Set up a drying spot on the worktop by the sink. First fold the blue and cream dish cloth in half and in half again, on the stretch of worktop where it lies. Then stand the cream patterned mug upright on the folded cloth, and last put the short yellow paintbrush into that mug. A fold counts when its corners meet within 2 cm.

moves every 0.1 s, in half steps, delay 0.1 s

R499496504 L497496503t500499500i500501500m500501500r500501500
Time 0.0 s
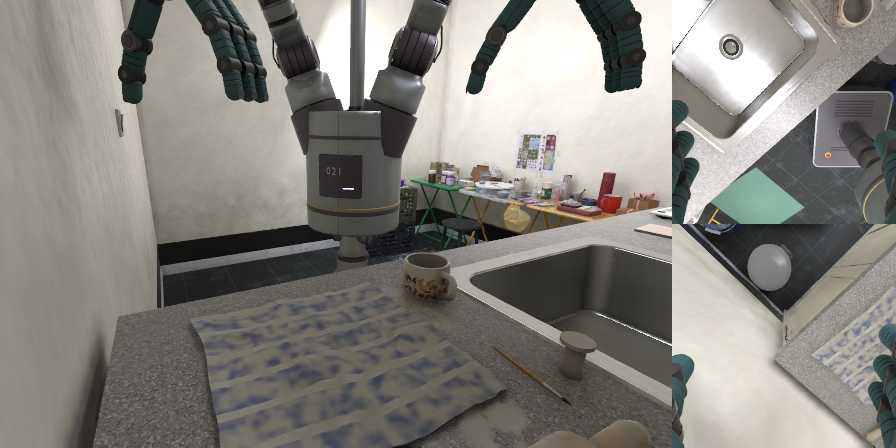C516 R437488408500600500595500467202t500381732i537616735m500616735r463616735e434361512 L596483423500600501405500531202t500620732i537383734m500383734r463383734e598340520

R504500501500498500500t500506500i500494500m500494500r500494500 L493500496500498500500t500494500i500506500m500506500r500506500
R511506496500496500500t500511500i500489500m500489500r500489500 L482506484500496500500t500488500i500512500m500512500r500512500
R518514492500492500500t500511500i500489500m500489500r500489500 L470514471500492500500t500489500i500512500m500512500r500512500
R523520489500488500500t500509499i500489499m500489499r500489499 L458522457498490499500t500490500i500511500m500511500r500511500
R530526487500486500500t500507499i500489499m500489499r500489499 L449528449498488499500t500493500i500511500m500511500r500511500
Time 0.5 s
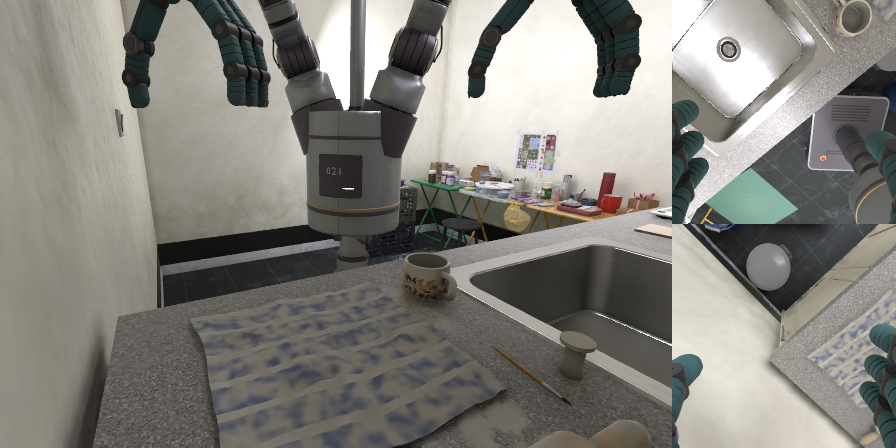C516 R440490406500600501596500472185t500392732i537605735m500605735r463605735e434362511 L592485418500600501404499527183t500608732i537396735m500396735r463396735e597341515

R536528484498486499500t500506500i500489500m500489500r500489500 L441530443498486499500t500494500i500511500m500511500r500511500
R539530483498484499500t500507500i500488500m500488500r500488500 L438532440497484500500t500494500i500511500m500511500r500511500
R539528483497484500500t500508500i500487500m500487500r500487500 L438532437497484500500t500493500i500511500m500511500r500511500
R539528483497484500500t500508500i500488500m500488500r500488500 L438534437497484500500t500492500i500511500m500511500r500511500
R539530483498484499500t500509500i500488500m500488500r500488500 L438534437496484502500t500491499i500511500m500511500r500511500
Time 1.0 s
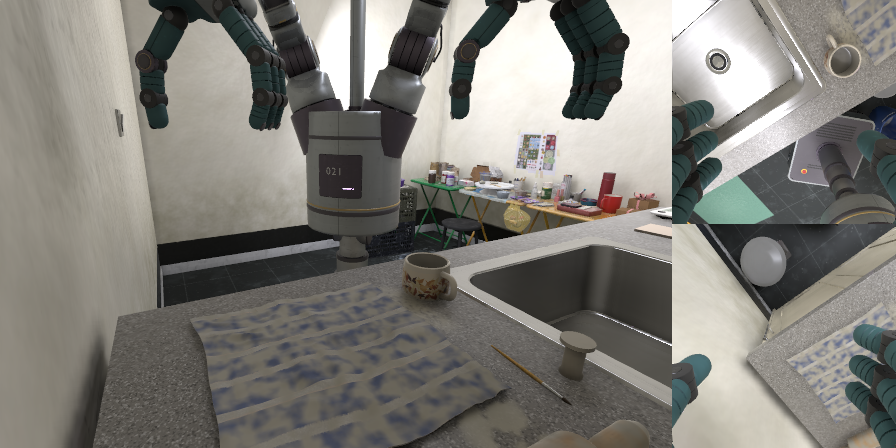C516 R451499400500600500599500486155t500402732i537586734m500586734r463586734e438367504 L576495401501600502401500512157t500598733i537413735m500413735r463413735e589348496

R539532483500484500500t500509499i500488500m500488500r500488500 L438534437496484502500t500491499i500512500m500512500r500512500
R539530483500484500500t500510499i500488500m500488500r500488500 L438532437496486502500t500491499i500512500m500512500r500512500
R540528482498484499500t500511500i500488500m500488500r500488500 L438532437494486500500t500490500i500512500m500512500r500512500
R539530483498484499500t500511500i500488500m500488500r500488500 L438532437494484500500t500490500i500512500m500512500r500512500
R539530483497484500500t500511500i500488500m500488500r500488500 L438532437496484499500t500489500i500512500m500512500r500512500
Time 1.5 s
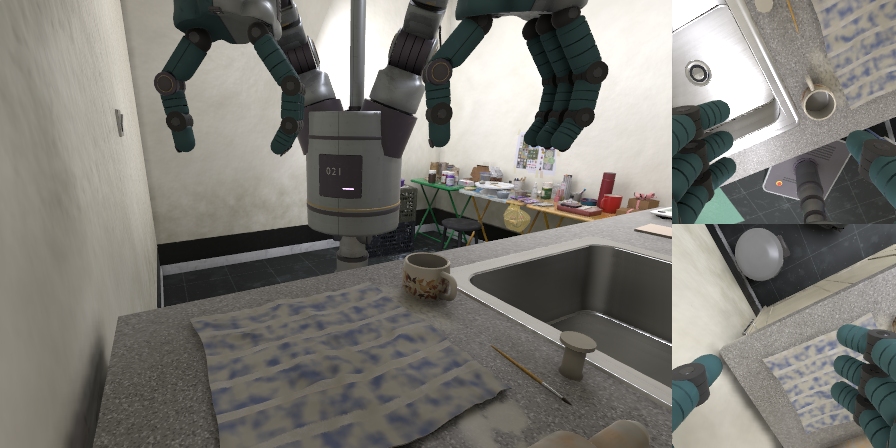C516 R461508395500600501600500502124t500416732i537568734m500568734r463568734e442374496 L559505383500600502400500497126t500585732i537431735m500431735r463431735e577358478

R540530485497484500500t500512500i500488500m500488500r500488500 L439534436496484499500t500489500i500512500m500512500r500512500
R539530483498482499500t500512500i500488500m500488500r500488500 L439534436496484502500t500488500i500512500m500512500r500512500
R539530483498482499500t500511500i500488500m500488500r500488500 L439534436496484502500t500489500i500512500m500512500r500512500e460564443
R539530483498484499500t500512500i500488500m500488500r500488500 L439534436494484500500t500488500i500512500m500512500r500512500
R539530483497484497500t500512500i500495500m500495500r500495500 L438534437494484500500t500488500i500511500m500511500r500511500
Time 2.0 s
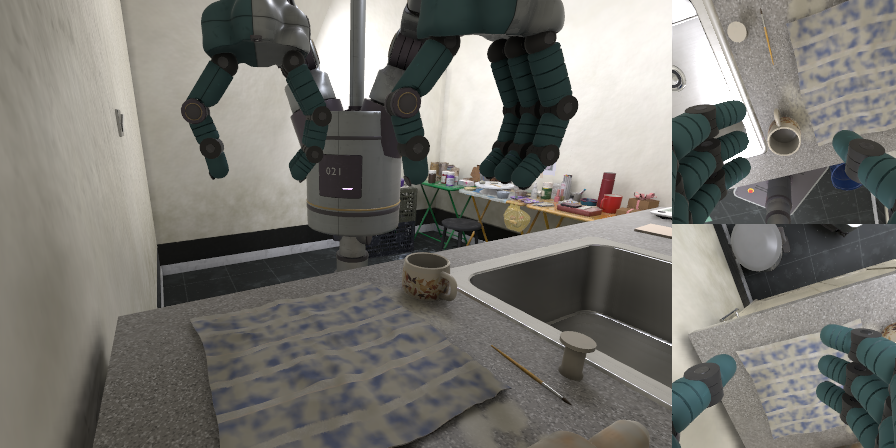C516 R473517389499600501598500518090t500432732i537550735m500550735r463550735e448383488 L543516364500600502402501481092t500569732i537449735m500449735r463449735e564374462

R539530483498484499500t500512500i500495500m500495500r500495500 L438532437494484500500t500488500i500505500m500505500r500505500
R539530483497484500500t500512500i500497500m500497500r500497500 L439532436494484500500t500488500i500504500m500504500r500504500
R536530484497484500500t500512500 L439534436494484500500t500488500
R533532484498484499500t500501500i500499500m500499500r500499500 L441536437494484500500t500488500i500501500m500501500r500501500
R527534484498484499500t500507498i500495499m500495499r500495499 L443538444494486500500t500493499i500504499m500504499r500504499
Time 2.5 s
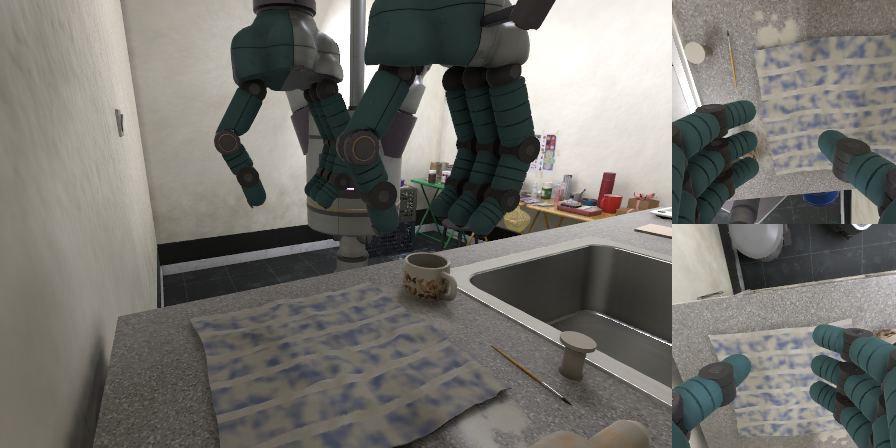C516 R483527383499600501594500533066t500449732i537543734m500543734r463543734e454392482 L526526346501600502406501466067t500552732i537457735m500457735r463457735e549395449

R522536484498484499500t500503500i500499500m500499500r500499500 L447542454496486502500t500498500i500500499m500500499r500500499
R518536486498488499500t500505500 L453544466496488502500t500497500i500501500m500501500r500501500
R512540486t500504501 L462544477t500498500i500498500m500498500r500498500
R508546485t500506499i500497500m500497500r500497500 L468544488494498500500
R502548486t500513497i500493499m500493499r500493499 L471546496i500499500m500499500r500499500
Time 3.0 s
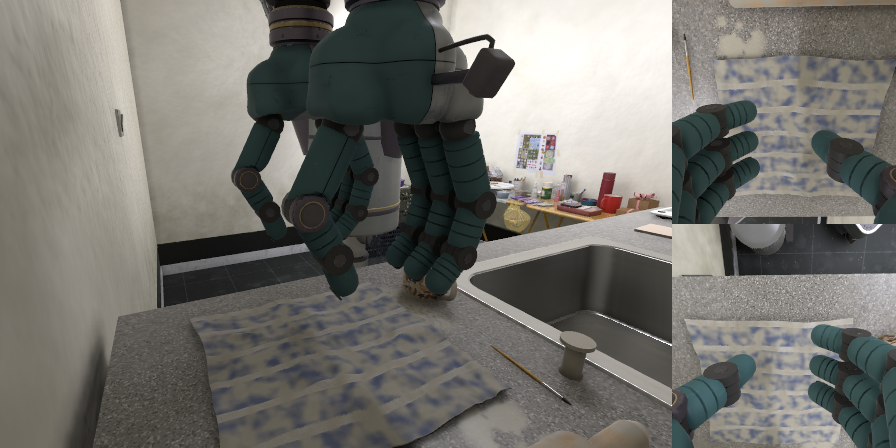C516 R488538378500600502590499543060t500454732i537542734m500542734r463542734e458403476 L513538336500600502410501457060t500546732i537458734m500458734r463458734e538420441

R498550487t500501500i500501500m500501500r500501500 L473548500
R493550486t500497501 L475548504
R491550486 L476548509
R489548488 L476546509
R489540491 L478540510
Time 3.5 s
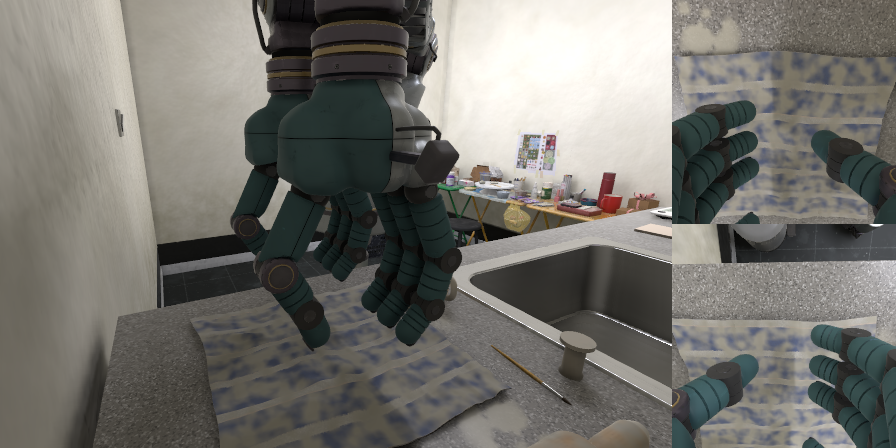C516 R488553374500600502590499543058t500456732i537542734m500542734r463542734e460417471 L506553335500600501410501457060t500546732i537457734m500457734r463457734e534431440

R492532493 L482530508
R495516496 L491516508
R499504502 L498502506
L499496507
R499494504
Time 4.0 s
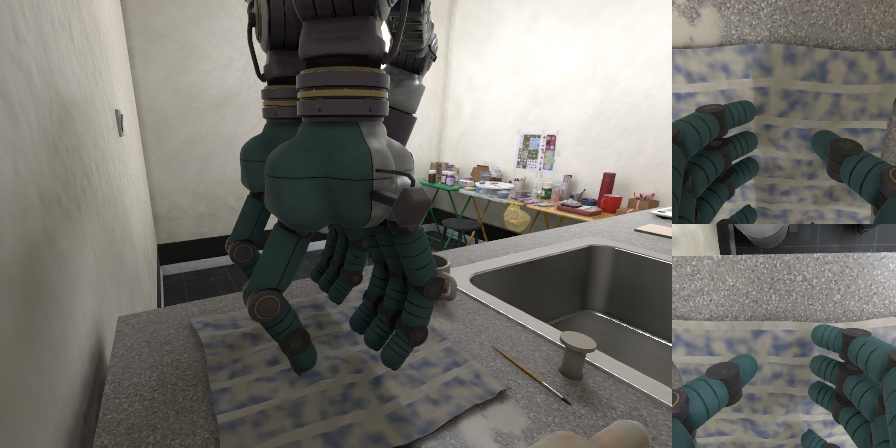C516 R486560372500600501590499543059t500455732i537542734m500542734r463542734e461424470 L503559336500600500410500457060t500546732i537457734m500457734r463457734e531437440

hold
hold
hold
R498494506 L501492508
R498492506
L499492507
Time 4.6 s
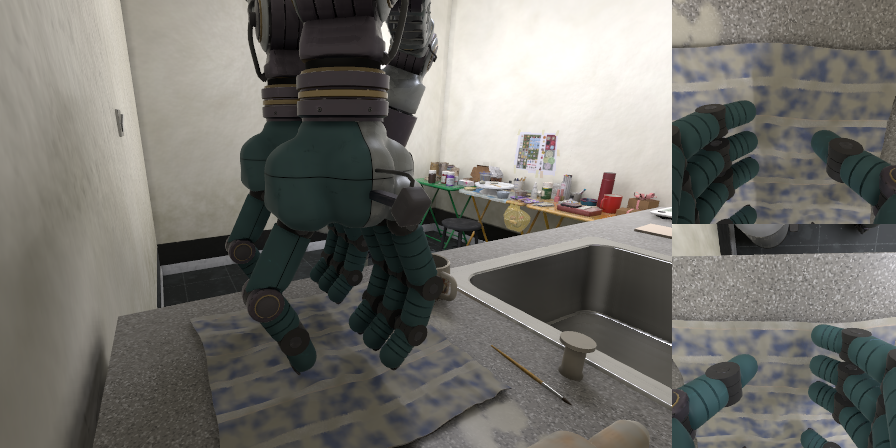C516 R486559372500600501590500543059t500455732i537542734m500542734r463542734e460423470 L503559336500600500410500457060t500546732i537457734m500457734r463457734e532436440

hold
hold
hold
R499502502
R497514497497498500500
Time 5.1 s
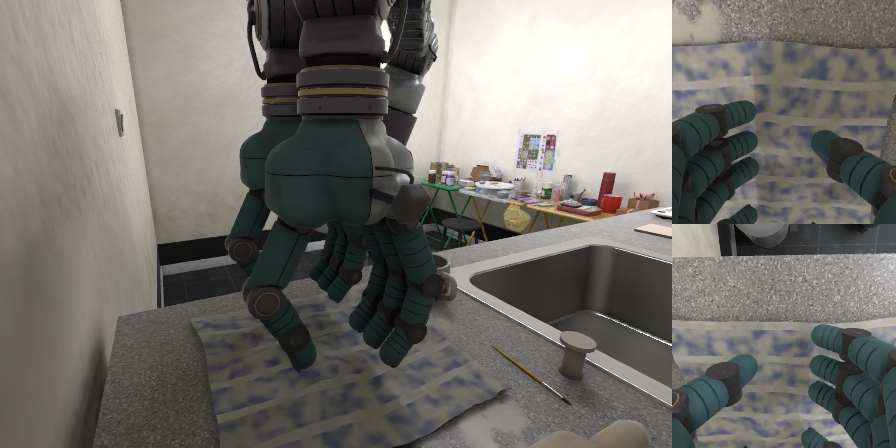C516 R486559372500600501590500543059t500455732i537542734m500542734r463542734e460423470 L503559337500600500410500457060t500546732i537457734m500457734r463457734e532435440

R497526495
R495528493
R497522497
R499510502
R499500502
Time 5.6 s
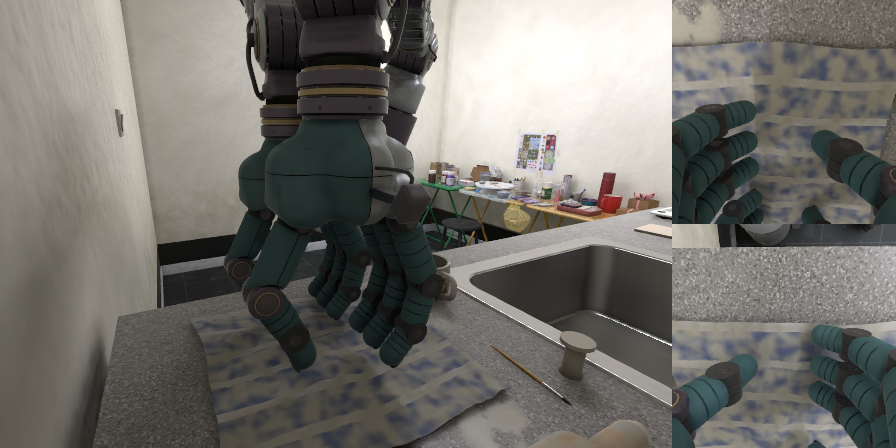C516 R486566370500600500590500543059t500455732i537542734m500542734r463542734e461429469 L503559336500600500410500457060t500546732i537457734m500457734r463457734e532435440

R499498504
R499500504
R499502504
hold
hold
R495500512i500501500m500501500
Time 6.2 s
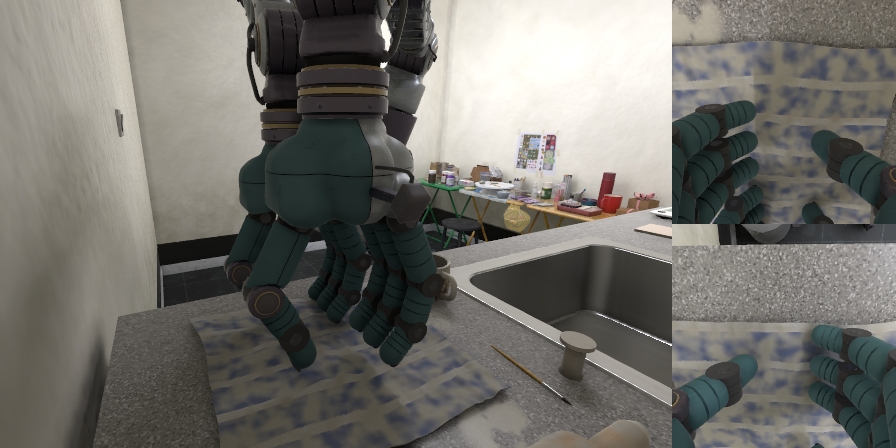C516 R486566370500600500590500543059t500455732i537542734m500542734r463542734e461430469 L503559337500600500410500457060t500546732i537457734m500457734r463457734e531435440

R490500523i500501500
R485500532i500502501
R482500535
R482500535m500501501
R484500534
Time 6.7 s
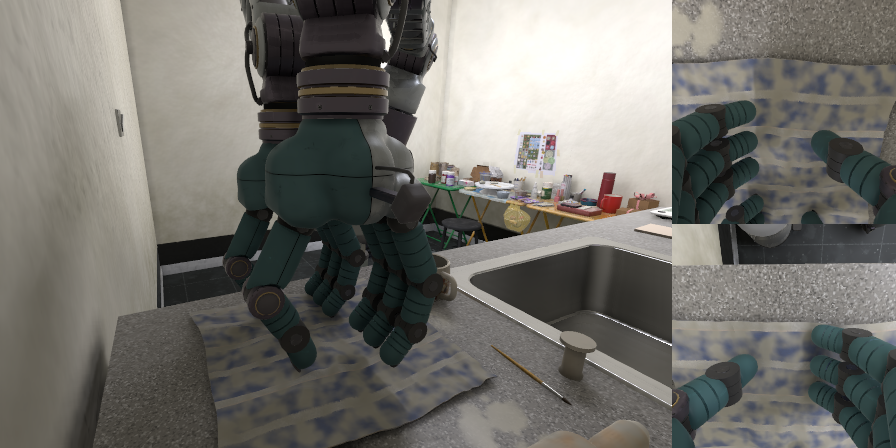C516 R483566375500600499590500543059t500455732i537542734m500542734r463542734e458423470 L503559337500600500410500457060t500546732i537457734m500457734r463457734e532435440

R487500526
hold
hold
Ri500502501
hold
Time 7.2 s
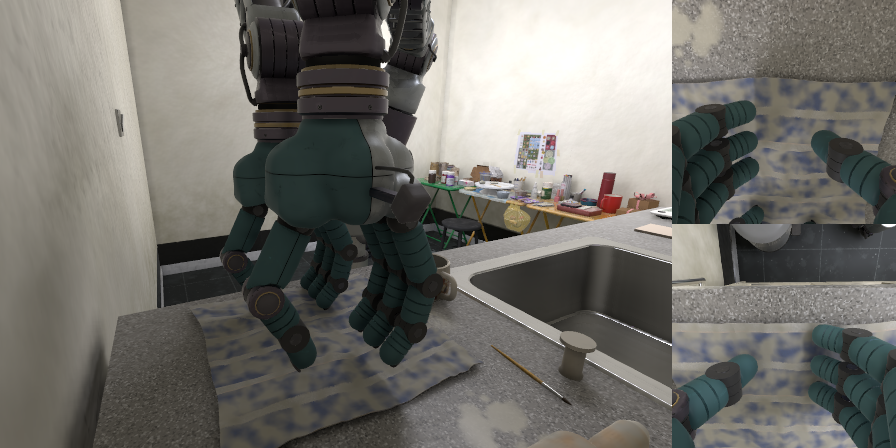C516 R481566379500600500590500543060t500455732i537543734m500543735r463542734e455419471 L503559337500600500410500457060t500546732i537457734m500457734r463457734e532435440

L502502504
L506518502
Ri500501501m500500499 L511530502
L513536501
R497502503 L510526501
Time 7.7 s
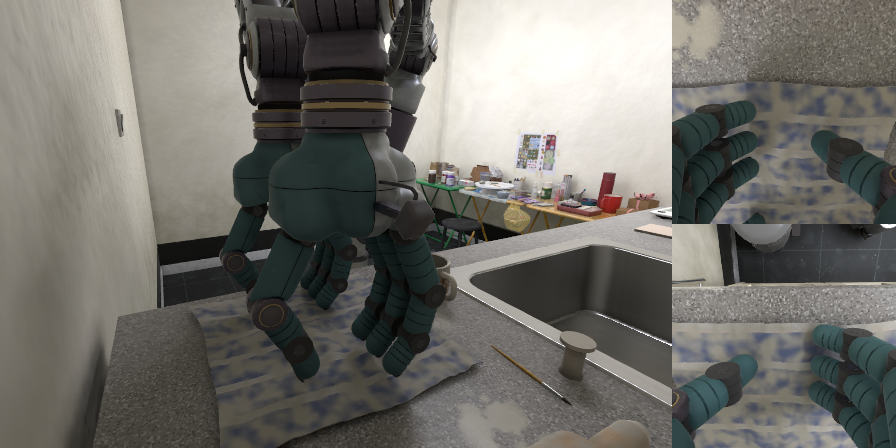C516 R481566379500600500590500543060t500455732i537543735m500543735r463542734e455419471 L504563336500600500410500457060t500546732i537457734m500457734r463457734e532439439

L502512504
L499504507
hold
L500502506i500500501m500500501r500500501
hold
R499502504
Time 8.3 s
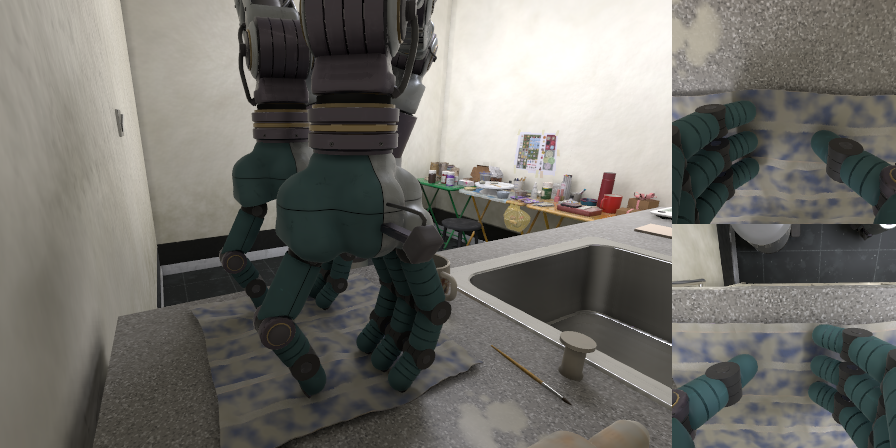C516 R481566379500600500590500543060t500455732i537543735m500543734r463542734e455420471 L506566336500600500410500457060t500546732i537457734m500457734r463457734e532443439

Li500499501
Lm500499500
Ri500501500 Lr500499500
Ri500501500m500500501
Rt500505500i500494499m500496500r500496500 L500502506t500495500i500505500m500505500r500505500
Ri500495500 L500500506
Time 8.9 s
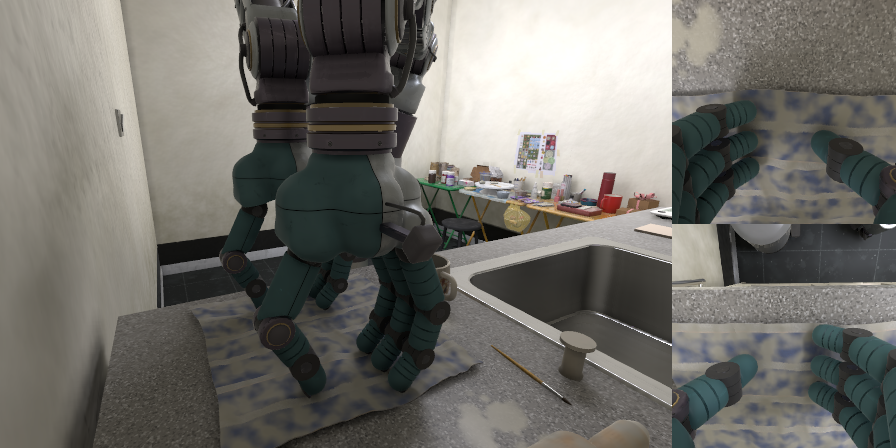C516 R481566379500600500590500543060t500455732i537543735m500543734r463542734e455420471 L506566336501600500410501457060t500546732i537458735m500458735r463458734e532443439

Rm500495500r500496500 Li500506500
Rt500504500i500496500m500496500r500496500 Lt500496500i500505500m500505500r500505500
Rt500504500i500496500m500496500r500496500 Lt500496500i500505500m500505500r500505500
R497502503t500504500i500496500m500496500r500496500 Lt500496500i500505500m500505500
Rt500504500i500496500m500496500r500496500 Lt500496500i500505500m500505500r500504500
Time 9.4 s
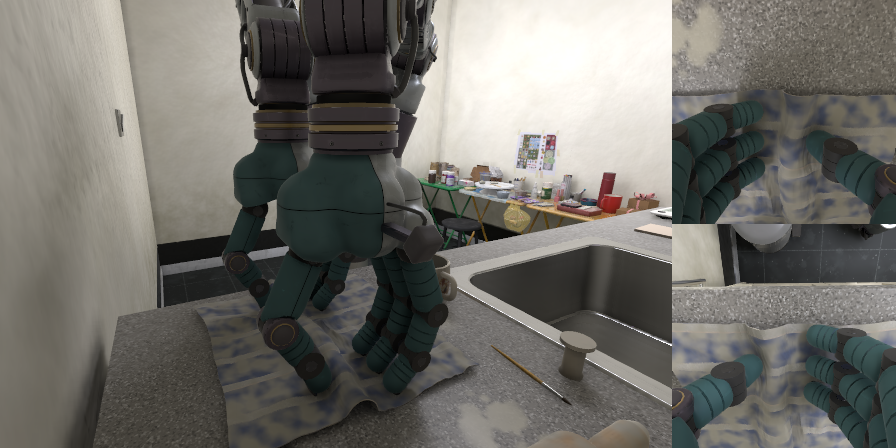C516 R481566379500600500590500543047t500461732i537536734m500536734r463536734e455419471 L506566336500600500410500457045t500539731i537466734m500466734r463465734e532443439

Rt500504500i500496500m500496500r500496500 Lt500496500i500505500m500504500r500504500
Rt500504500m500496500r500496500 Lt500496500i500505500m500504500r500504500
Rt500504501i500496501m500496501r500496501 Lt500496500i500505500m500504500r500504500
Rt500504501m500496501r500496501 L499502507t500496500i500504500m500504500r500504500
Rt500504500i500496500m500496500r500496500 Lt500496500i500504500m500504500r500504500
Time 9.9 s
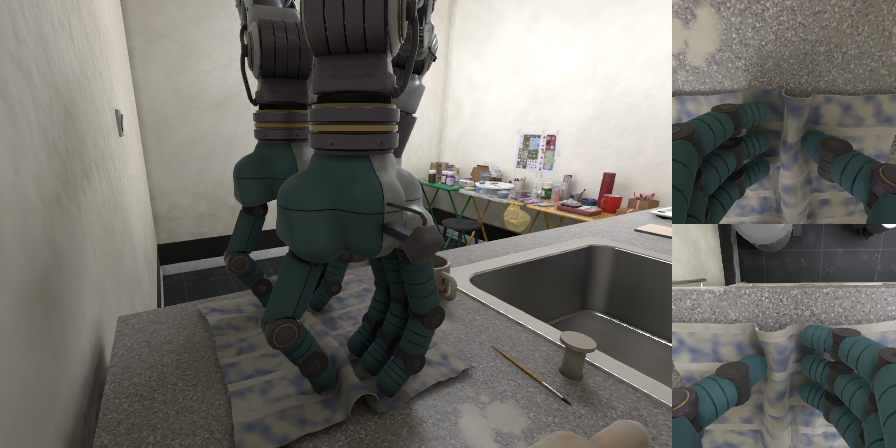C516 R481566379500600500590500543036t500467732i537531734m500531735r463530735e455419471 L506566336500600500410500457034t500534731i537473734m500472734r463471734e532443439

Rt500505500i500495500m500494500r500494500 L499500507i500504500m500504500r500504500
Rt500505500i500495500m500494500r500494500 Lt500496501i500504501m500504501r500504501
Rt500505500i500496500m500495500r500495500 Li500504501m500504501r500504501
Rt500505500i500496500m500495500r500495500 L500502506t500496500i500504500m500504500r500504500
Rt500505500i500496500m500495500r500495500 Lt500495500i500506500m500505500r500505500
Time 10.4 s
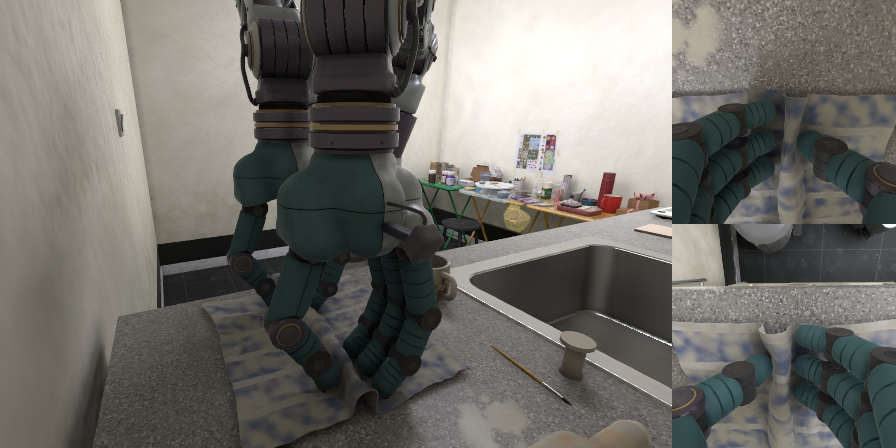C516 R481566379500600499590500543023t500473732i537525734m500524735r463522735e455419471 L506566336500600500410500457023t500529732i537479735m500478735r463477735e533442439

Rt500504500i500496500m500495500r500495500 L499502507t500495500i500506500m500505500r500505500
Rt500504500i500496500m500495500r500495500 Lt500495500i500505500m500505500r500505500
Rt500504500i500496500m500495500r500495500 Lt500495500i500505500m500505500r500505500
Rt500504501i500496501m500495500r500495500 Lt500495500i500505500m500505500r500505500
R499500504t500504501i500496501m500495500r500495500 Lt500496500i500505500m500505500r500505500
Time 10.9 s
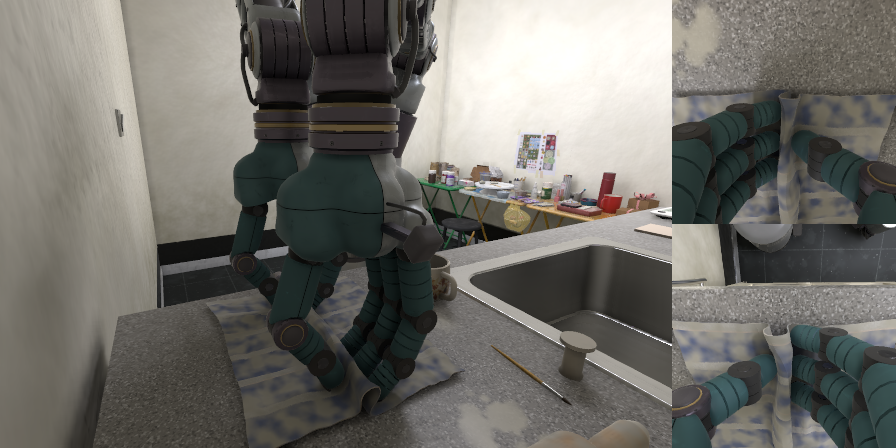C516 R481566379500600499590500543009t500479731i537519734m500516735r463515735e455419471 L505566335500600500410500457009t500522732i537487735m500485735r463484734e532442439

Rt500504500i500496500m500495500r500495500 Lt500496500i500505500m500505500r500505500
R499502504t500505500i500495500m500495500r500495500 Lt500496500i500505500m500505500r500505500
Rt500505500i500495500m500495500r500494500 Lt500496500i500505500m500505500r500504500
Rt500501500i500495500m500494500r500495500 L502500507t500496500m500505500r500505500
Ri500495500m500498499 Lt500499500i500501500m500501500r500501500
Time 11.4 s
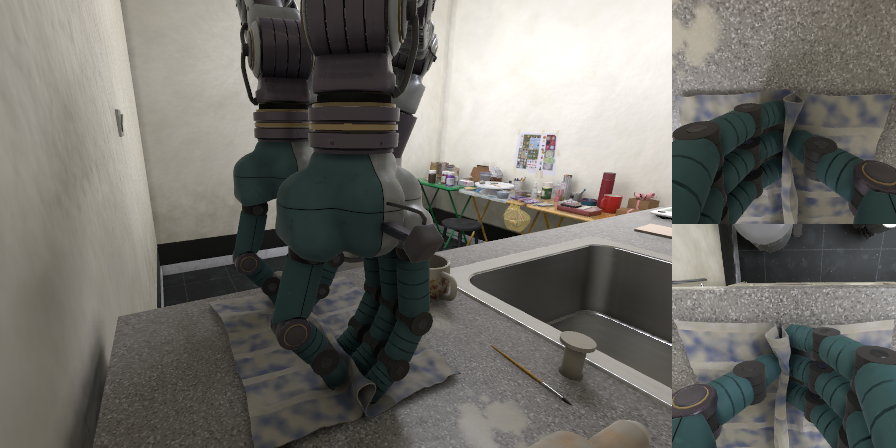C516 R481566379500600499590501543000t500483732i537512735m500512736r463508735e455419471 L505566335500600500410500457000t500519732i537494735m500490735r463491734e533442439

Ri500495500 Lt500495498i500502499m500504498r500502499
R497502503t500502499i500499500m500497499 Lt500491497i500504499m500506498r500503499
Rt500505498i500500499m500495499r500498499 Lt500489496i500505498m500507497r500504498
Rt500508497i500499498m500493498r500496498 Lr500503499
Rt500510496i500497498m500492497r500495498
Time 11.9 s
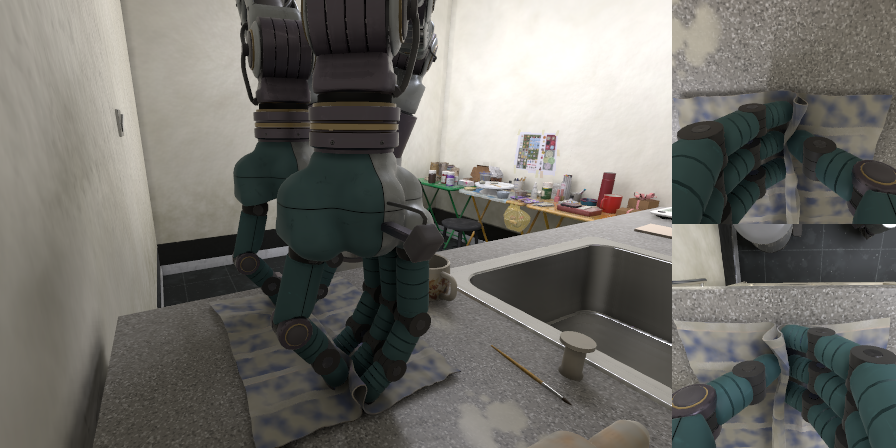C516 R481566379500600499590500543000t500483732i537508734m500511735r463505735e455419471 L505566335500600500410500457000t500518732i537498733m500490735r463495733e533442439

hold
hold
L502502507
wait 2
R497486503 L502486507
R497470503 L500470506
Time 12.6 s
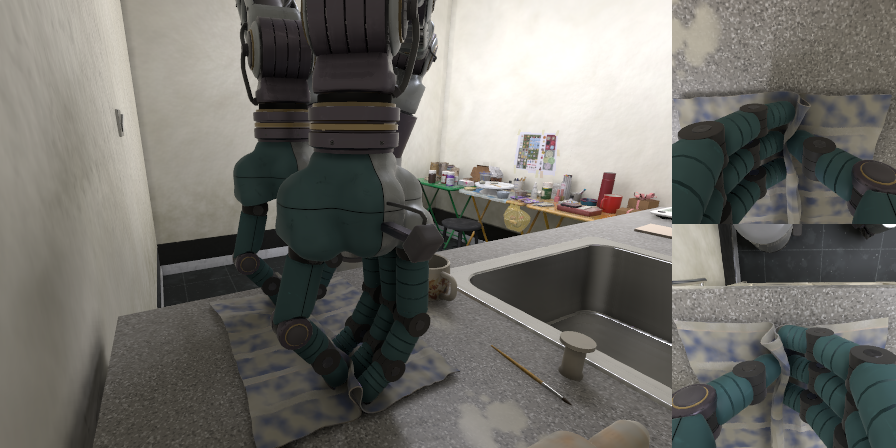C516 R481566379500600499590500544000t500483732i537506733m500511735r463502734e455419471 L505566336500600500410500457000t500517732i537499733m500489735r463496733e533442439

R493456502 L496456505
R487450499 L489448504
R478448494 L480444498497500500500
R471444490 L474442493494500500500
R465442488 L468440491493500502500
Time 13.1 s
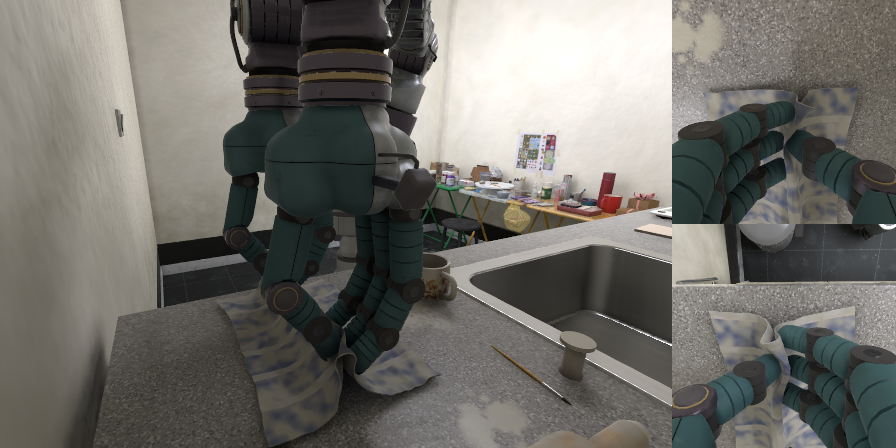C516 R478555378500600499590501543000t500483732i537505733m500511735r463502734e453412473 L502555334500600498410499457000t500517732i537499733m500489735r463496733e532435440

R464440487 L465438491493500502500
R464440487 L465438488493500502500
R464442487 L465440488493500502500
R462442485 L465444491493500502500
R464448487 L468446491493500502500
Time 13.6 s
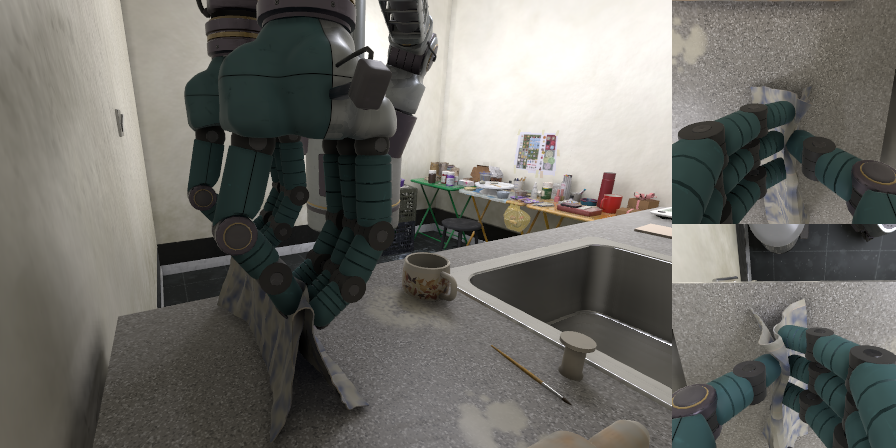C516 R468539373500600499590500544000t500483732i537505733m500511735r463502734e448408476 L493539330498600492410495457000t500517732i537499733m500489735r463496733e528427442

R471458490 L474454493
R480468496502500501500 L483468498496500502500
R492482501 L493484502
L499492504
hold
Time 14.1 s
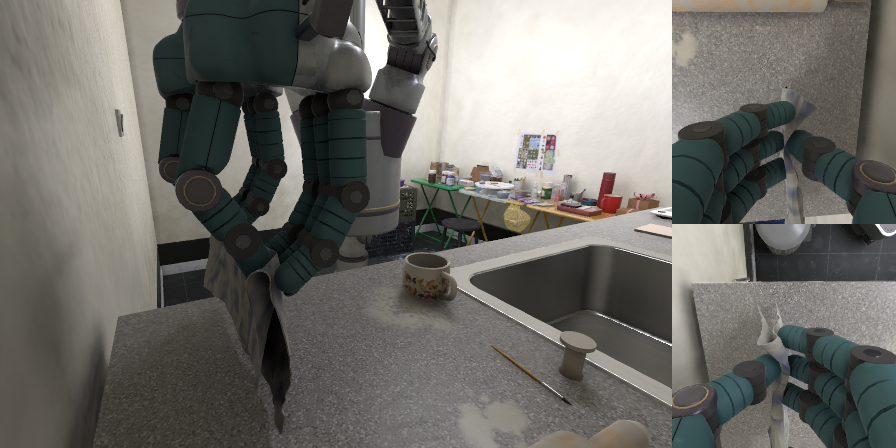C516 R463531371500600500590500544000t500483732i537505733m500511735r463502734e446407476 L488531327497599489410492457000t500517732i537499733m500489735r463496733e525425443

hold
hold
hold
R499496504
hold
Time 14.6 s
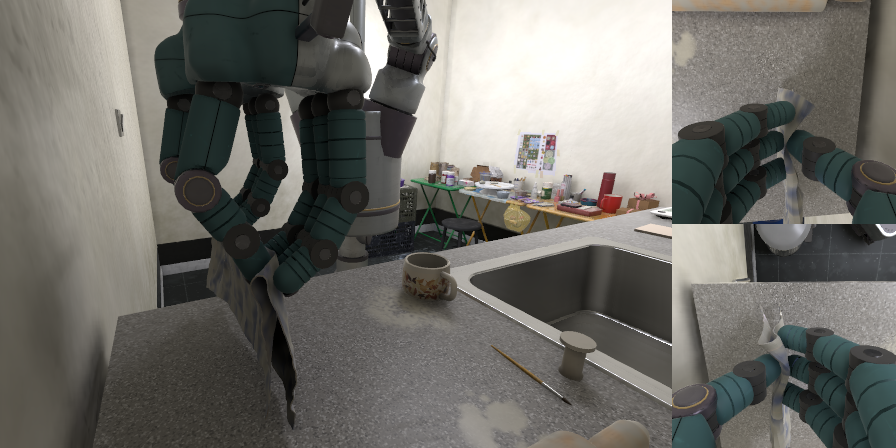C516 R463531371500600500590500544000t500483732i537505733m500511735r463502734e447407476 L488531327497599489410492457000t500517732i537499733m500489735r463496733e525425443

hold
hold
hold
hold
hold
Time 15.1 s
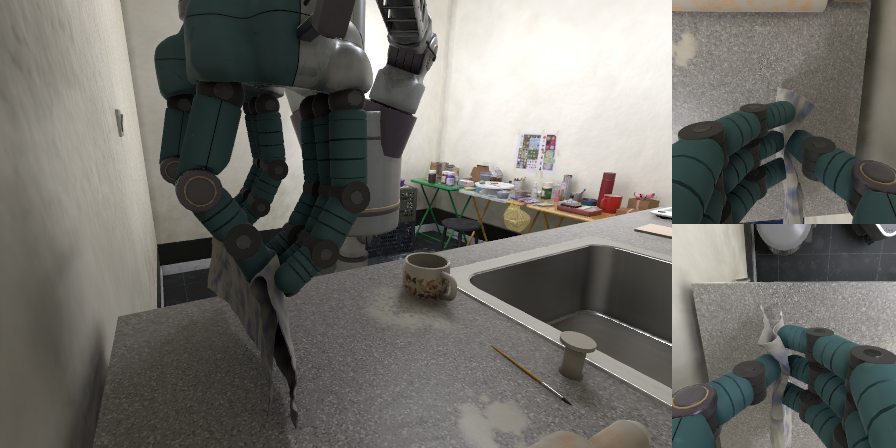C516 R463531371500600500590500544000t500483732i537505733m500511735r463502734e447407476 L488531327496599489410492457000t500517732i537499733m500489735r463496733e526425443

hold
hold
hold
hold
hold
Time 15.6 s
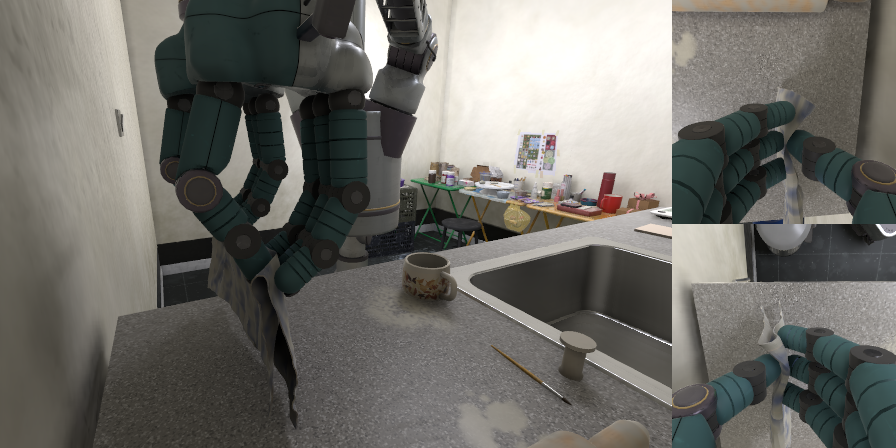C516 R463531371500600500590500544000t500483732i537505733m500511735r463502734e447407476 L488531327496599489410492457000t500517732i537499733m500489735r463496733e526425443

hold
hold
hold
hold
R512502511499500502500 L514500512502502501500
R528508517496500505500 L529506518505502504500
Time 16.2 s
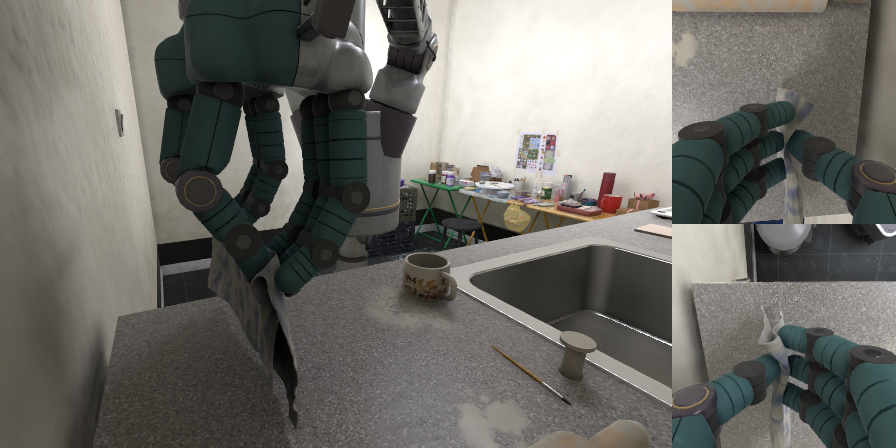C516 R463532371500600500590500544000t500483732i537505733m500511735r463502734e447407476 L488532327496599489410492457000t500517732i537500733m500489735r463496733e526425443

R545514524495500509500 L544514523506500505500
R550520528494500513500 L553522525506500508500
R553528531492500515500 L554528526505502512500
R551532529491500516500 L554532526502502515500
R550536528490500520500 L551536527496500520500
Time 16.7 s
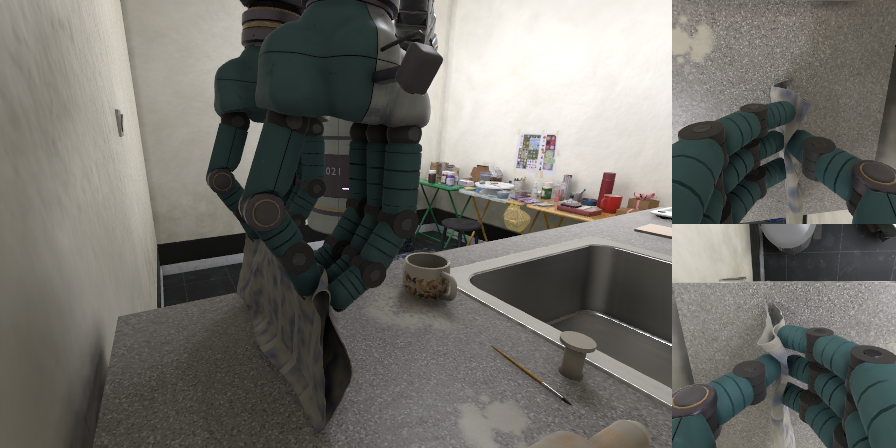C516 R475538377490599495589511543000t500483732i537505733m500511735r463502734e455400478 L500538333489599494410487458000t500517732i537500733m500489735r463496733e536417442

R547540528490500523500 L548538527491500522500
R547542528489500525500 L548540527489500522500
R544544526487500523500 L545542524489500525500
R543544524487500523500 L544544526489500525500
R541544523489500525500 L544542523489500525500
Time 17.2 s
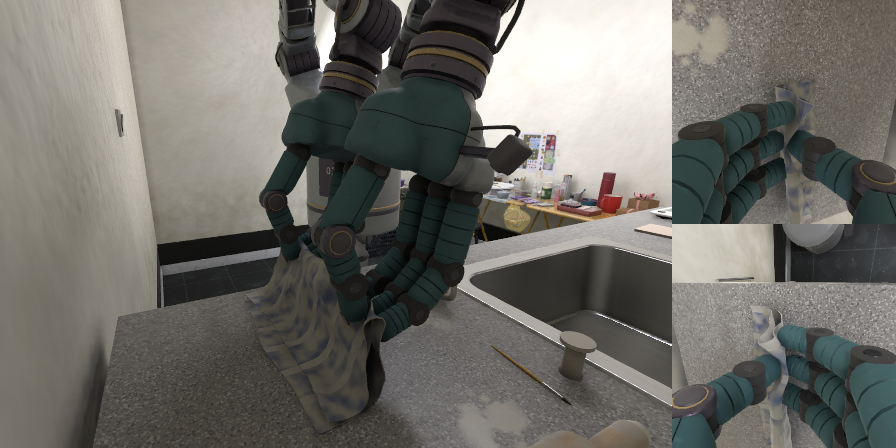C516 R487550382470594485585534541000t500483732i537505733m500511735r463502734e479399478 L512550339469594485415466461000t500517732i537500733m500489735r463496733e559406443

R535538523490500520500 L537534519491498519500
R531530519494500513500 L532528518495498514500
R524526518498500506500 L525522517498500509500
R524524516 L528522514
R521520516 L523520513e524530494
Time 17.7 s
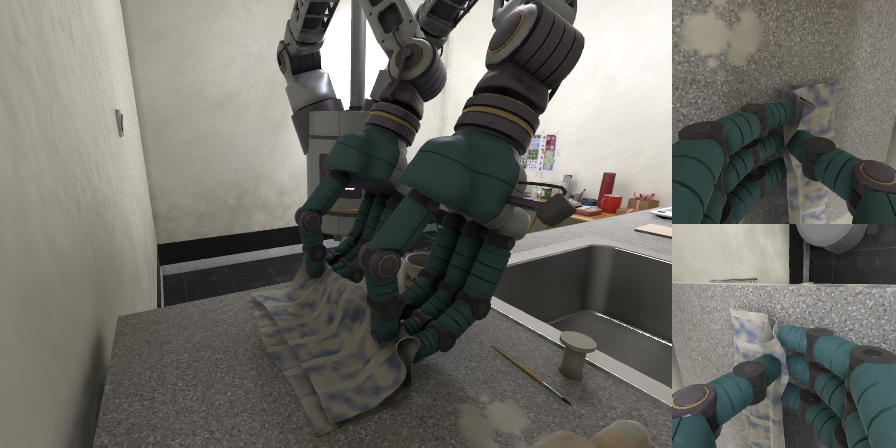C516 R496560387457588480580547538000t500483732i537505733m500511735r463502734e500405480 L521560343457588479420453463000t500517732i537500733m500489735r463496733e581410444

R519516514m500492497 L518514510t500491496i500499500e517528493
Rt500504497i500505501m500498498r500505500 L512506508t500496497i500493501m500502498r500495500e507520495
R502500507t500495499i500514502m500508499r500516501 Lt500505499i500482502m500492499r500485501e500516494
Rt500488500i500520502m500514499r500523501 Lt500512500i500476502m500485499r500479501
Rt500486501i500517501m500515500r500521501 Lt500513501i500480501m500484500r500482501
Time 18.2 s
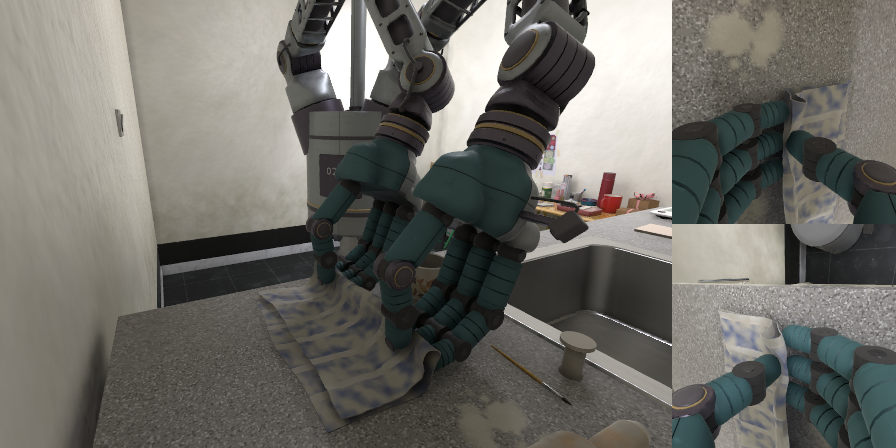C516 R500563389457588480580547538004t500482731i537513734m500514734r463511734e504408480 L525563345457588479420453463004t500518731i537489734m500486734r463488733e586412444

Rt500490501r500512501 Lm500490501
Rm500504500r500505500 Lt500504500
Rt500499500 L500496503
R499496502
hold
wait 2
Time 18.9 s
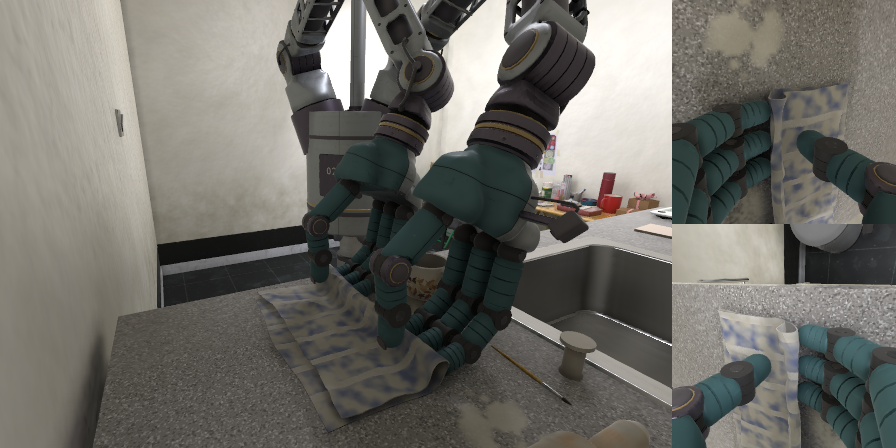C516 R500563388458588480580547538028t500471732i537527735m500527734r463527734e504408480 L525563345457588480420453463028t500529732i537473734m500473735r463473734e585412444

hold
hold
L499494502
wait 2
L497496503
hold
R499494504 L500494503501500498500
R505482507502500491500 L506480505504500490500
R511464509507500483500 L509464508507502483500
R504446511511500475500 L506448508510506474500
